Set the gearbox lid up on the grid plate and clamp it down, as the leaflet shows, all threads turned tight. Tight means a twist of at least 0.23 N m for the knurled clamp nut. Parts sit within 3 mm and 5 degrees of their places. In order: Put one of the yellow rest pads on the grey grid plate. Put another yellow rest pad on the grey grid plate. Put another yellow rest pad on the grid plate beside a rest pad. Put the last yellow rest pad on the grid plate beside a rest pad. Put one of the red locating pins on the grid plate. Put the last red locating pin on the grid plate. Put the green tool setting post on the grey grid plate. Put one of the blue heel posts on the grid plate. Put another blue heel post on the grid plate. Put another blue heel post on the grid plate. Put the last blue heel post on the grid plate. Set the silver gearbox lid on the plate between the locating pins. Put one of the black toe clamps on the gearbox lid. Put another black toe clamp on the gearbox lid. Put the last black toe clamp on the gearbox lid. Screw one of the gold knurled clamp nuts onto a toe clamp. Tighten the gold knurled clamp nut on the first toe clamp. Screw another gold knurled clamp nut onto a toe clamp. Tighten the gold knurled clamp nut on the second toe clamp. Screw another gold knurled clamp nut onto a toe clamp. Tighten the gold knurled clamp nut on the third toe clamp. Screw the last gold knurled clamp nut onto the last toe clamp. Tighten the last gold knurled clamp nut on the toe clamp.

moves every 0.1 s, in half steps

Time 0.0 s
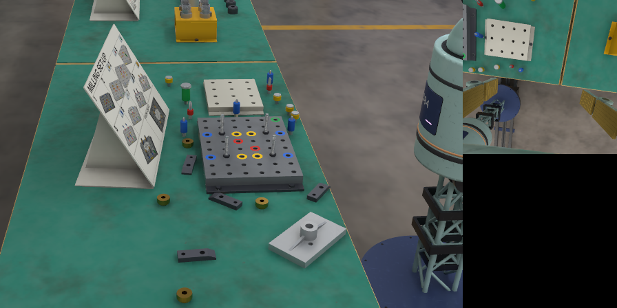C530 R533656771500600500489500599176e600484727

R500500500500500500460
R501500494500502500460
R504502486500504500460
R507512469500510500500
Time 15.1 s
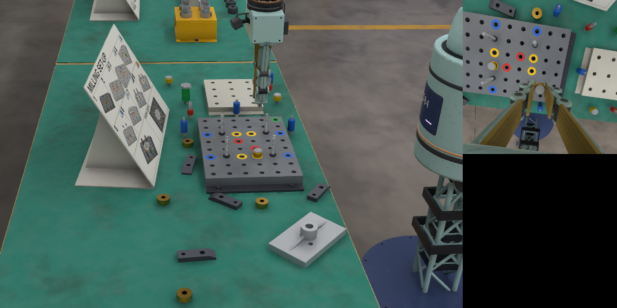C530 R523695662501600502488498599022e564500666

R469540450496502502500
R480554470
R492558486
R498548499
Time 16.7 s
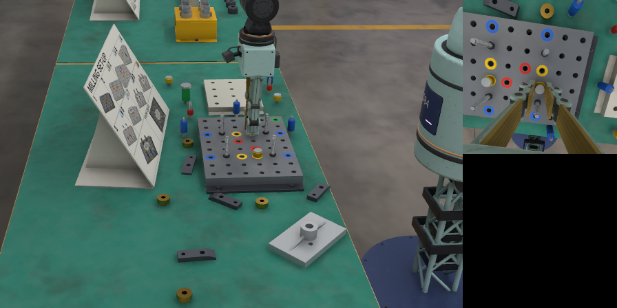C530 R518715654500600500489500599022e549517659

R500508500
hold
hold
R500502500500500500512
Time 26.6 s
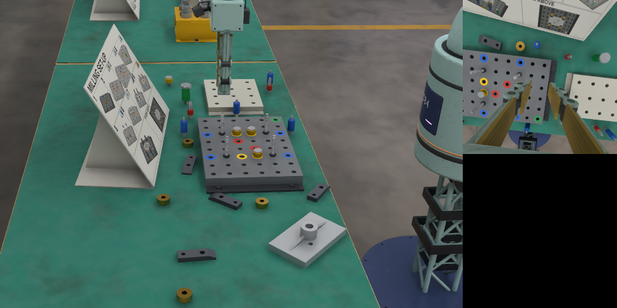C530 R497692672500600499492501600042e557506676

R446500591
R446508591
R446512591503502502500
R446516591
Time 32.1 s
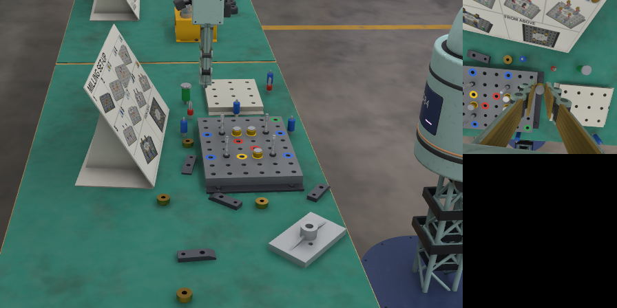C530 R487690675499600502494498600022e555508676

R544500405497498498500
R545504408
R545508408497498498500
R543512407
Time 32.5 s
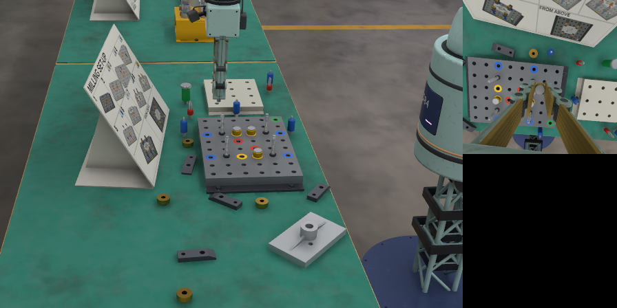C530 R497691654499600501493499600022e559506663

R542514409498498496500
R543522411497496498500
R542530413497496498500
R539540418
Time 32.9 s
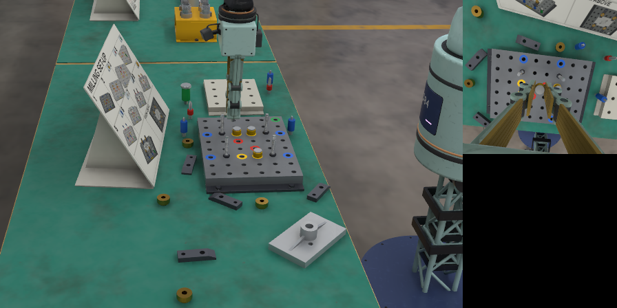C530 R506695635499600501490499600022e560507649

R532548430497498498500
R523554453
R513554473
R504544489
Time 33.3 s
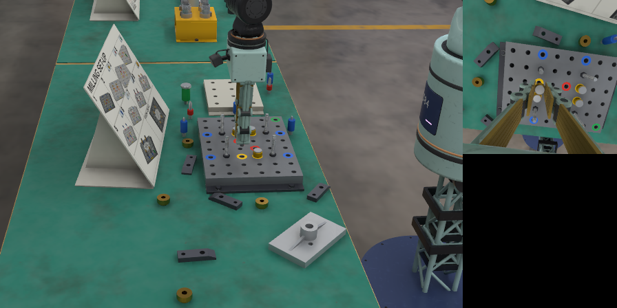C530 R511707623500600501489499599022e556514639

R501530498
hold
hold
R502500501
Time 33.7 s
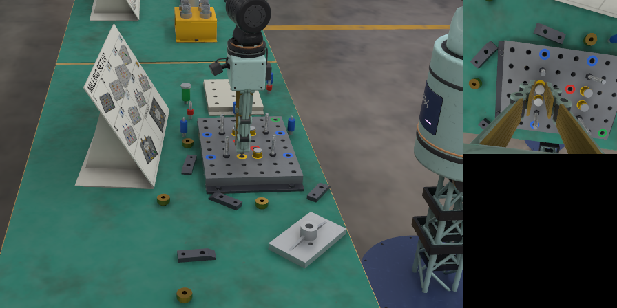C530 R512710623500600500490500599022e554517639

hold
hold
hold
R499506502
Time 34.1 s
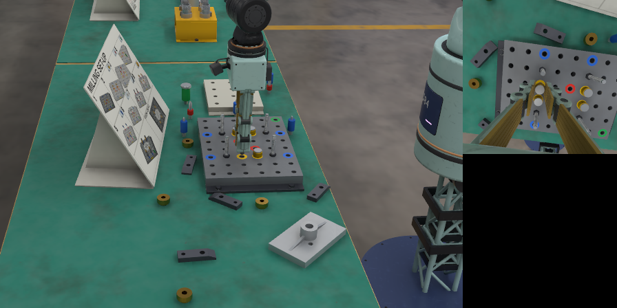C530 R512711623500600500489500599022e554517639

R499512502
R499514502
R500514500
R500514500
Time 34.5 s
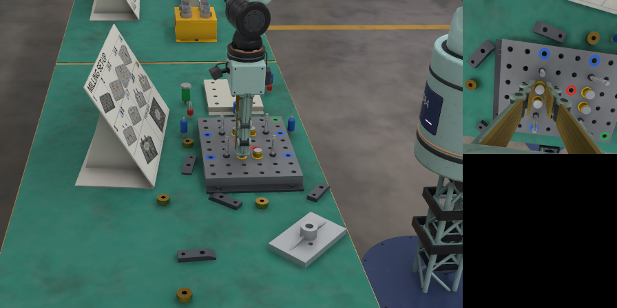C530 R511714623500600500489500599022e552519638

R500514500
R500510500
R500508500
hold
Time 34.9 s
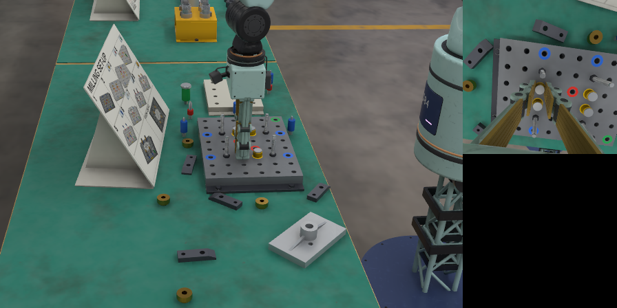C530 R511716623500600500489500599022e551521638

hold
R500502500502500501513
hold
R500502500500500500500
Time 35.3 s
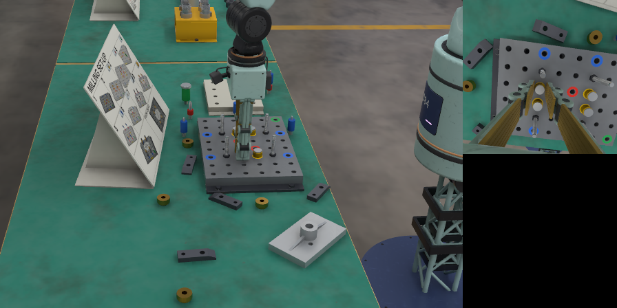C530 R512716623500600500489500599034e551521637

hold
R500498500
R500488500
R499476502
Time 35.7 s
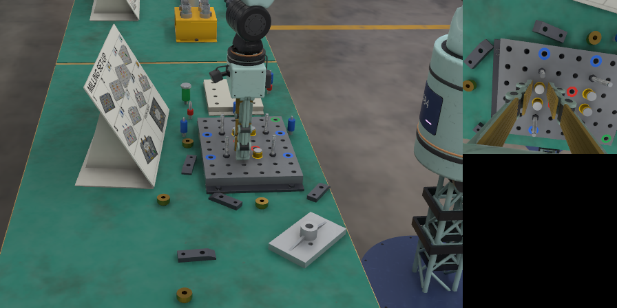C530 R511715624500600500489500599035e551521638

R498454503
R496436507500502500500
R489428519500506500500
R480430535501510498500
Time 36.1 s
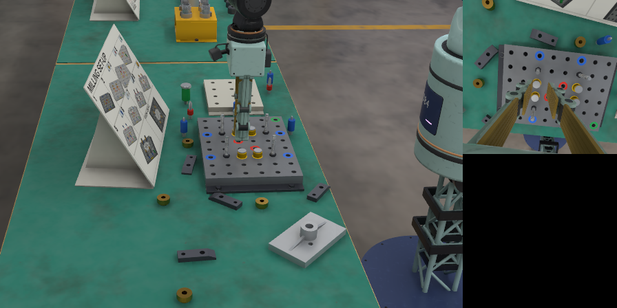C530 R510701627499600500492500600035e558511642

R470442552501516498500
R463456564501520498500
R456472576501524498500
R452486581501524498500
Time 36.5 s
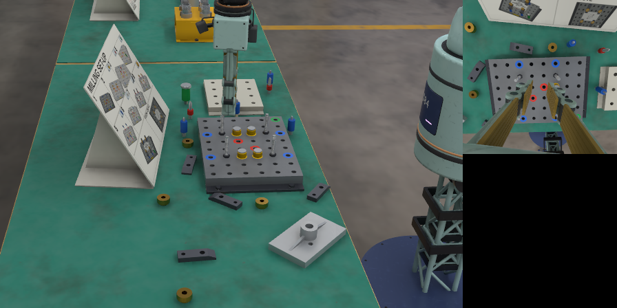C530 R501692641500600500508500600035e560506654

R452500581500524500500
R451508583502524501500
R453514584502524501500
R452516581503524502500
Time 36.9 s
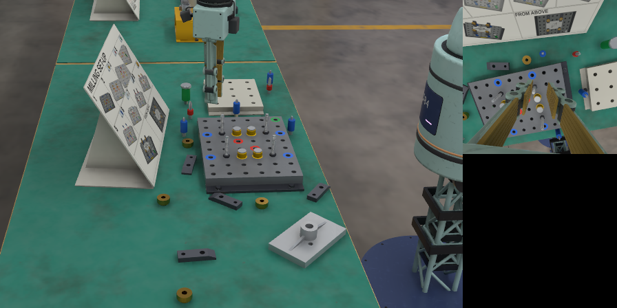C530 R491694660501600499527501596035e555509667

R452522581503522502500
R456528579503522502500
R455530580503522502500
R456532576503520502500
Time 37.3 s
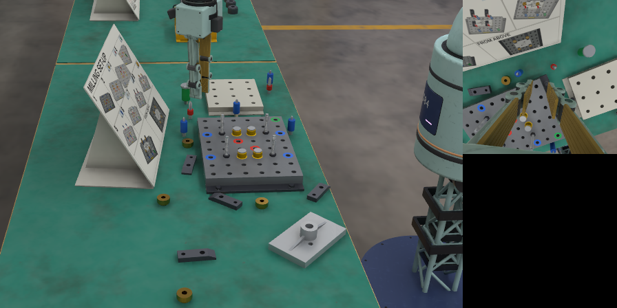C530 R481699677502600499543500590035e547516678

R460534569502518504500
R468532555502514504500
R479524536502510504500
R489518519503506502500
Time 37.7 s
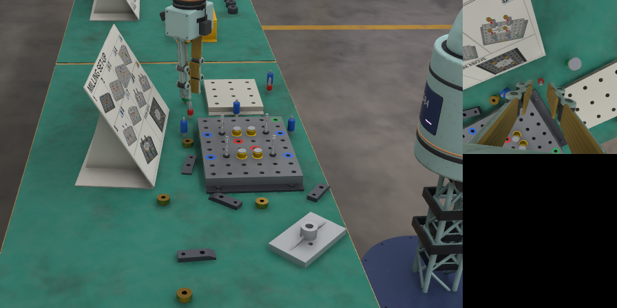C530 R475706688501600499552500586035e541523686

R495510509
hold
hold
hold
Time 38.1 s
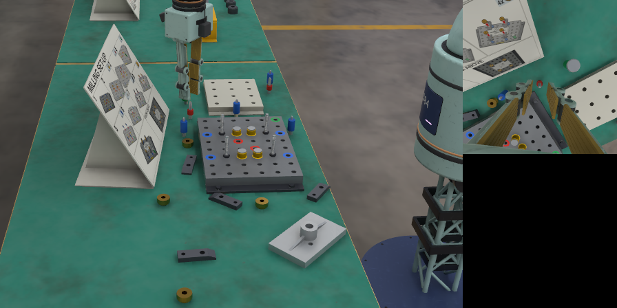C530 R474706689501600500552500586035e541524686

R500506500
R503516499
R504530498
R505540496
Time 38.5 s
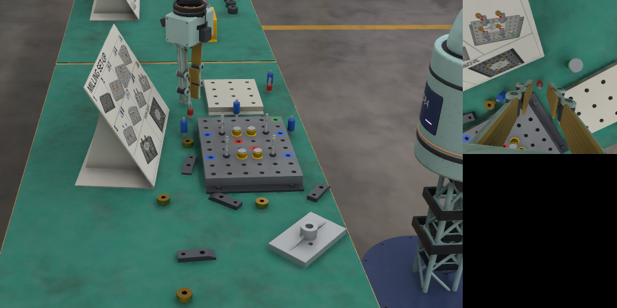C530 R475711688501600500552499586035e539526686

R504546498
R502544501
R502534501
R500522500
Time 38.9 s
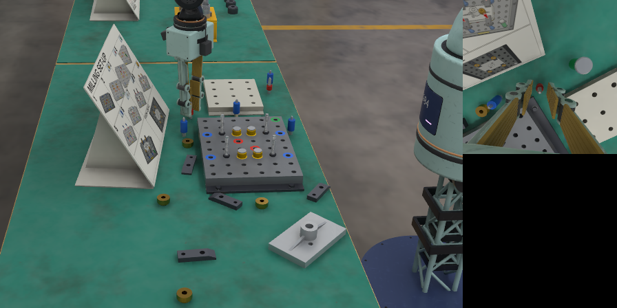C530 R475720688501600500552499586035e535533686

hold
R500502500
hold
R500500500500500500465
hold
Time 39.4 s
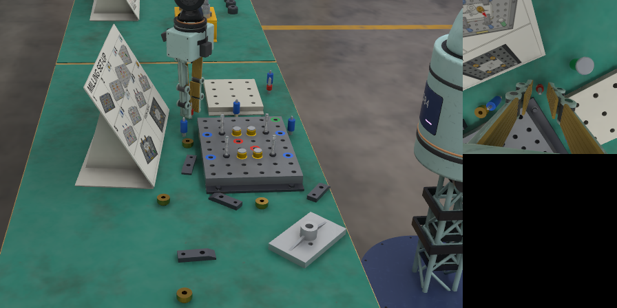C530 R475720688500600500552499586035e534533686

hold
hold
hold
hold
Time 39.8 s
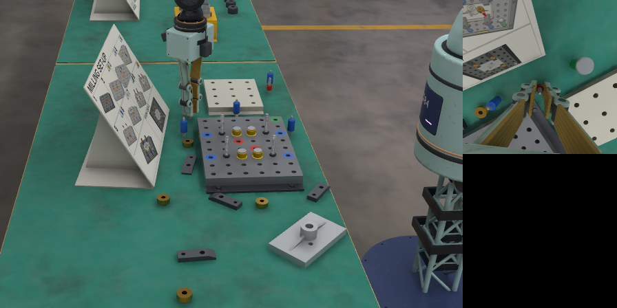C530 R475720688500600500552500586016e534533686

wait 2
R501490498
R502478497500502500500
R508458491500506500500
R515444483500510500500
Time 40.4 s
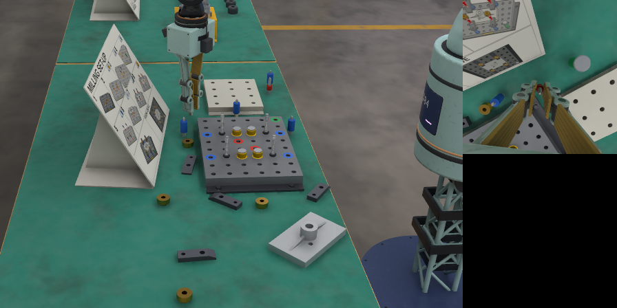C530 R476715687500600500554500584016e537529685

R528436468500516500500
R539440453499522497500
R547450444499526497500
R549462440499530497500
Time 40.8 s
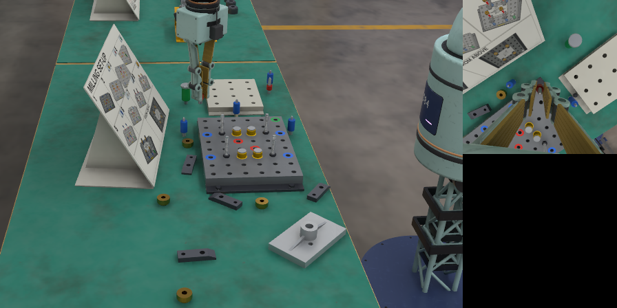C530 R484702678499600501567501575016e547517679

R553470438499532497500
R554476436498532496500
R554484436498530496500
R555490435498530496500
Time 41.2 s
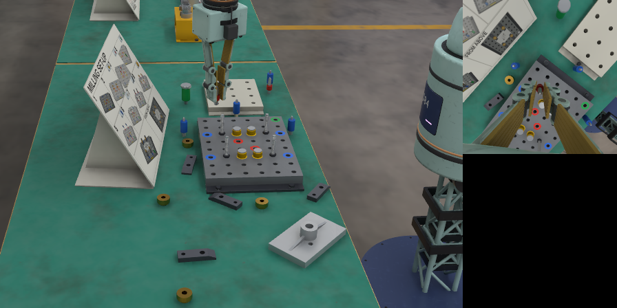C530 R495697664499600501583501556016e554509669

R556496433498532496500
R555500435499532497500
R555508435498530499500
R557516434497530498500
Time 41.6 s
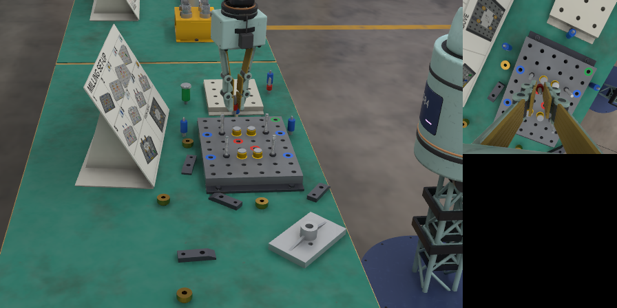C530 R508697649499600501594501534016e559506659

R554524436497528498500
R549534440498526496500
R539544453499522497500
R528546468498516499500
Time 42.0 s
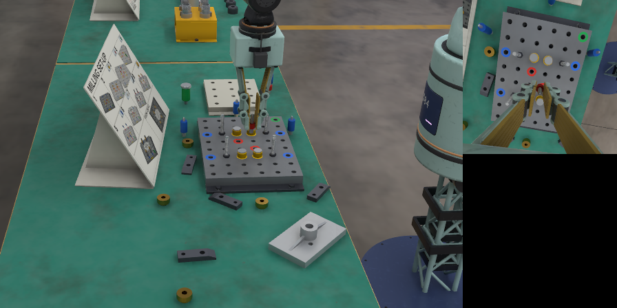C530 R518704637500600502599500515016e558509647

R516538484
R507526492
R501512498498502499500
hold
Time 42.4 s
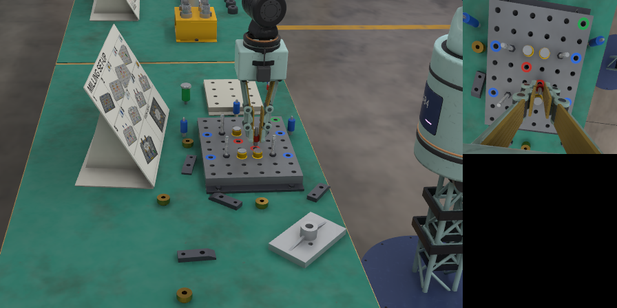C530 R521710634500600501599500511016e555514645

hold
hold
R498506499
R498514499
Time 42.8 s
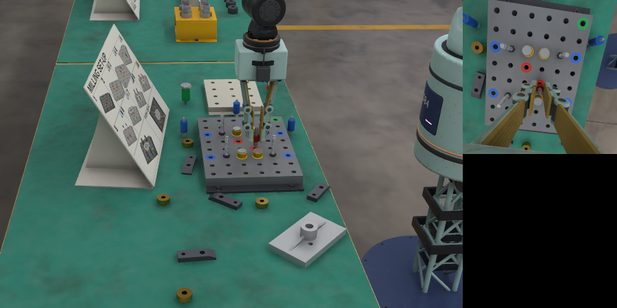C530 R521711634500600500599500511016e555514645

R498516499
R500514500499500502500
R500514500
R500516500
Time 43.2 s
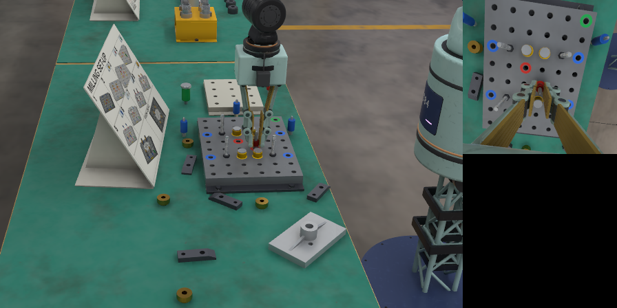C530 R521714634500600500599500511016e553517644

R498512499
R498508499
hold
hold
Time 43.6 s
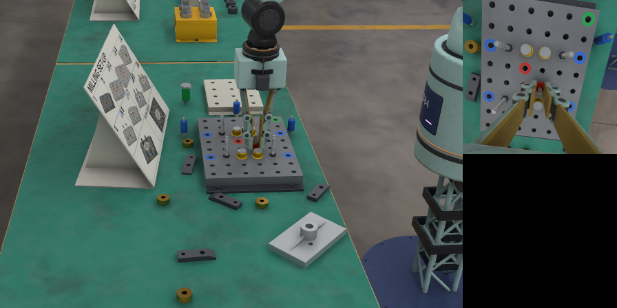C530 R520716634500600500599500511016e551518644

R500502500500500500513
hold
hold
hold
